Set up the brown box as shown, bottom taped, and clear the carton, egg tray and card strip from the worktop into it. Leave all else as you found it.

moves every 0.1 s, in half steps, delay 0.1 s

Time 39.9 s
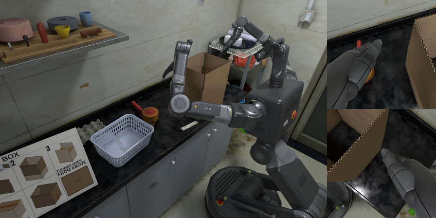C537 R625649612527581448426552543028t555604574i526641600m505653602r482645598l460623585e694635605 L529652538539591509577473442030t555396574i527356597m504347602r482355598l460378586e523647455

R518494495516468504500i500503496e513490495 L495498487501522523500
R521494495514468502500e514486494 L495498487499522521500
R521494495514466502500 L497496486501522520500
R521494495516466504500 L497498486502524521500
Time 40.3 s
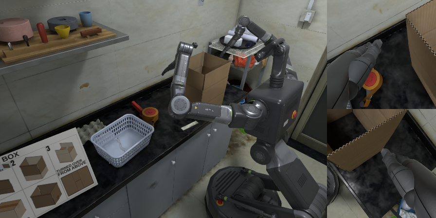C537 R630648612537587469415546526028t555604574i526641600m505653602r482645598l460623585e698633604 L527652535523597502567486428030t555396574i527356597m504347602r482355598l460378586e523647452

R521494495517468502500i500499500 L495498487502524521500
R521494495517468502500i501502497 L495498487499522521500
R521494495514468502500i501503496 L495498487499522521500
R521494495514468502500 L497498486502522521500
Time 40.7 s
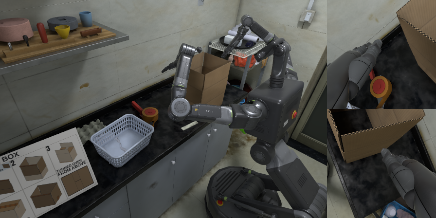C537 R634648612541591487410542512028t555604574i526639602m505653602r482645598l460623585e700633604 L525653533509600500557495418030t555396574i527356597m504347602r482355598l460378586e523648449

R517496497513474501500 L497498489502518516500
R508496497 L500498494500508508500
Ri500503496
R501498499500500500500 L501498499500500500500
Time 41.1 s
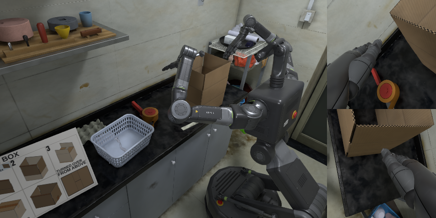C537 R637647613541591499409541502028t555604574i527640601m505653602r482645598l460623585e703634603 L524653531499600500549500413030t555396574i527356597m504347602r482355598l460378586e522649446

hold
Lt503502501i499502502
Lt519518511i498510510m500507506r500502502
Lt521547530i496522519m500521516r502511510l502503503
Lt500575544i496529521m500530518r503520517l505506508
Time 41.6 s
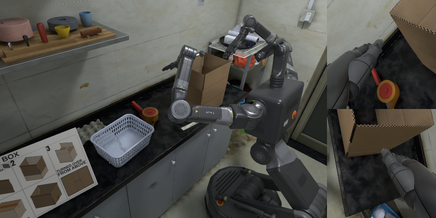C537 R637647613541591499409541502028t555604574i526640601m505653602r482645598l460623585e703634603 L525653531500600500548500412034t567406580i525363604m504351606r483357599l460378586e522649446

Lt457589539i496527516m500530514r504526518l509513513
Lt446570521m500526508r503519511l510516514
Lt456540504m500516504r502515507l506510508
Lt479518497r501511504
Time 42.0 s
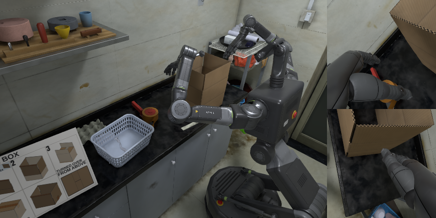C537 R637647613541591499409541502028t555604574i526640601m505653602r482645598l460623585e703634603 L525653531500600500548500412090t538494626i521392623m504385623r487382618l469390598e522649446

Lt490508498i500501501m500503501l501501501
hold
hold
hold
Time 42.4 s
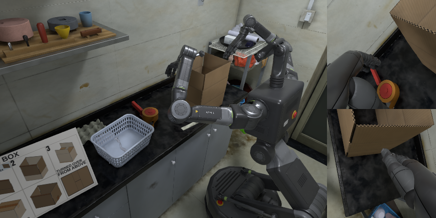C537 R637647613541591499409541502028t555604574i526641601m505653602r482645598l460623585e703634603 L525653531500600500548500413096t516512623i521394624m504394625r487393622l472395602e522649446

R494500497499492501500 L506498508500516500500
R487500496500486503500 L509498517500532500500
R484500496500484503500 L511498521500536500500
R484498496500484503500 L512498522500536500500
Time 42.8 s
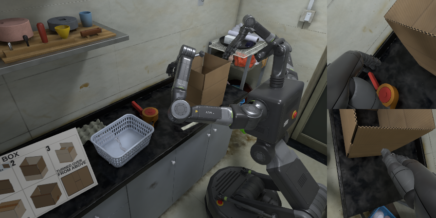C537 R635647612540592502408540496028t555604574i526641601m505653602r482645598l460623585e701634604 L526653534500600500535500406096t515512623i521394624m504394626r487393622l472395602e522650449

R486498495500484503500 L512498522500538500500
R486498495500484503500 L512496522501536499500
R484498493499486501500 L512496522501536499500
R481500491499486501500i500499500e484492499 L513498524500536500500e502498527
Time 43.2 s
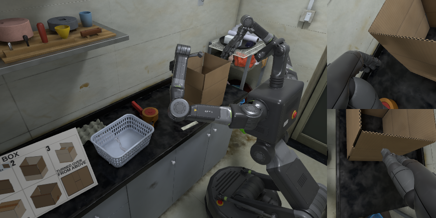C537 R631648612538592506409538485028t555604574i526641601m505653602r482645598l460623585e698634604 L528652539500600500508500400096t515512623i521394624m504394626r487393622l472395602e522651454

R477500484501488501500i500503496 L522498529500532500500
R474498475501492501500 L528498534501528501500
R468500467 L535500539501520501500
R462504462 L541502541500512500500
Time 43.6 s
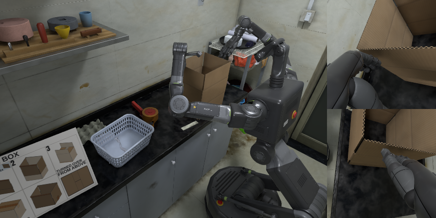C537 R626648608537593509410538478028t555604574i526640601m505653602r482645598l460623585e694632604 L533652546500600500485500401096t515512623i521394624m504394626r487393622l472395602e523650462

R459510459 L545506542500506500500
R460516457i501503495m501501498 L547512541
R462522462 L547524541i502495498
R465530464i501503496m504503496 L544532541i503492498
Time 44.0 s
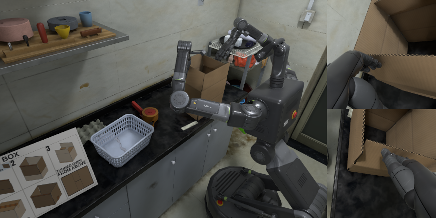C537 R618650601536593509410537479027t555604574i526641601m501651605r482645598l460623585e689632605 L540654554500600500481500402096t515512623i519400626m504394626r487393622l472395602e524650469

R468538467i500499500m505502498e479504502 L539540537i503490497
R474544470 L535544530500502500500i503488497
R481548477i501503496m506503498 L525548520500506500500i503489496
R490552485499496499500m507503497 L515552514499508499500i503492497
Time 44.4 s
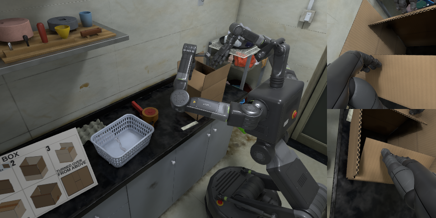C537 R611657595536593509409537479026t555604574i526638603m500650605r482645598l460623585e686633605 L548661562500600501481501402096t515512623i520396625m504394626r487393622l472395602e526654474

R498550496m507504496 L503548506499510499500
R506546503i500504495m505504496 L497546500500512500500i500499500
R507530504 L497530497500508500500i499503501e497512492
L498512496497504500500i498505502m501500500
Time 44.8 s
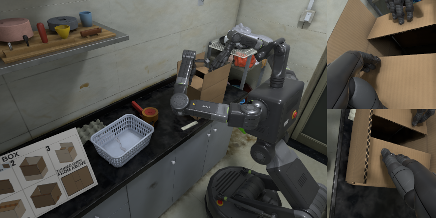C537 R610668594535593508409536478030t555604574i527641601m508656599r482645598l460623585e687639607 L550672565500600502473502404096t515512623i522390623m503393625r487393622l472395602e526660474

Ri500499500m500499501 Li499503501
Ri500503496m499498502
Rm498498502 L500496497
Rm498497503 L500462506497506500500
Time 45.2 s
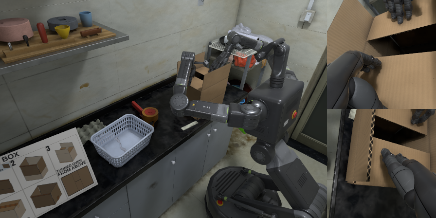C537 R610669594535593508409536477029t555604574i526639602m508655600r482645598l460623585e687639607 L549672564500600501472501404096t515513623i521397625m504392625r487393622l472395602e526659474

Rm497496503 L503426517500512500500m501502501
Ri500499500m497500499 L519424529500514500500
Ri501503496m496497502 L537444540499512501500
Rm496500498 L554468553499508501500
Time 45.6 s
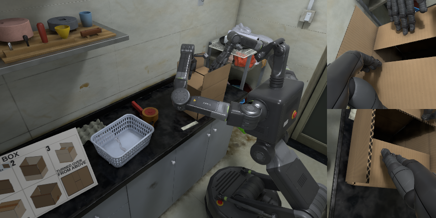C537 R610669593534593509409536477028t555604574i526640601m507654602r482645598l460623585e687639607 L551661568501600501466501406096t515513623i521397625m504395626r487393622l472395602e528653481

Rm496496502 L563486562500504500500
Rm496500497 L560504556m499499499
Rm496498499 L549516544501502501500
Ri500499500m497501496 L532532527e512510519
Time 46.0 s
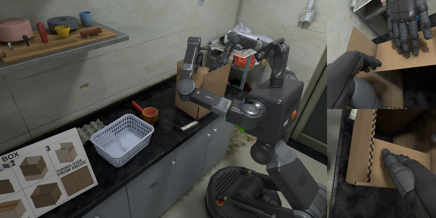C537 R610669594535593509410536476029t555604574i527641600m504655599r482645598l460623585e687639607 L564658582500600500462500408096t515514622i521397625m504394625r487393622l472395602e537649496

Ri500503496m498499501 L517544514t500498501
Ri500503496 L506552503
Ri500504494m499498504 L500556497t500497501
L498558496
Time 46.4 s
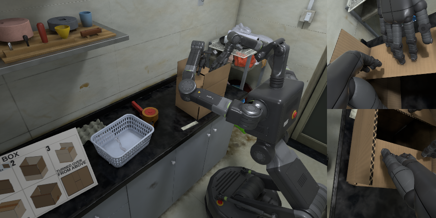C537 R611669594535593509410536477029t555604574i526640601m503655597r482645598l460623585e687639607 L568668585500600500461500408096t515512623i521397625m504393625r487393622l472395602e536654496

R503494497501502499500m499497504 L497554497
R515464490501508499500i500499500m500498503 L497538497
R529430478501516499500i501503496m502500502e518464490 Lt499501500m500500501
R537416469500520500500e522454485
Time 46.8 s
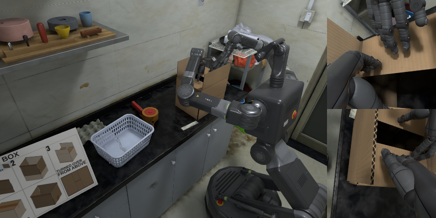C537 R613664593536593508409537481027t555604574i526639602m503653601r482645598l460623585e689636606 L567677585500600500461500408096t516511623i521397625m504393625r487393622l472395602e535659495

R538418462500520500500e519458485
R534426455499522501500i500503496 Lt499501500
R531426447500526503500i500499500
R532436440502526504500i500503496
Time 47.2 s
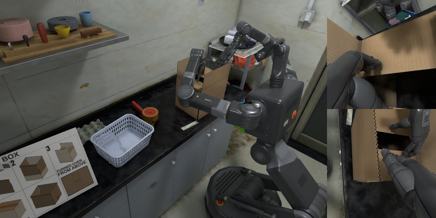C537 R621647584535593501407535496028t555604574i527641601m504654602r482645598l460623585e693627603 L567677585500600500461500408096t515511623i521397625m504393625r487393622l472395602e535659495

R533446435500526506500 L498502496t499501499m500502500
R535464431499528504500
R532484428499526504500
R529508431502524504500i500499500e524482487 Lt500501500m500502501
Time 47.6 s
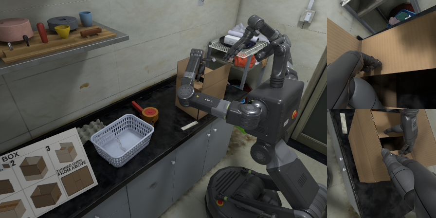C537 R628638570531595495406532515029t555604574i526641600m504654602r482645598l460623585e697621599 L568677585500600500461500408096t515512622i521397625m504393625r487393622l472395602e535659495

R525528438502522504500i500502497
R516548457500516503500
R503556476499510501500 Lm500503501
R498538490
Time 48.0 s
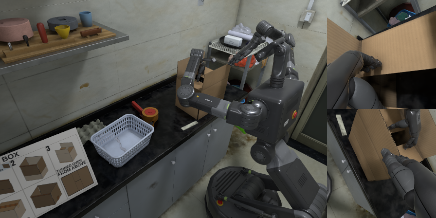C537 R633646559528596492409529528028t555604574i526640601m504654602r482645598l460623585e701622599 L568677585500600501461500408096t515512623i521397625m504393625r487393622l472395602e535659495

R498512496500502500500 Lt500500499
Ri501503496 Lt500499500m499502500
hold
Lt499497501
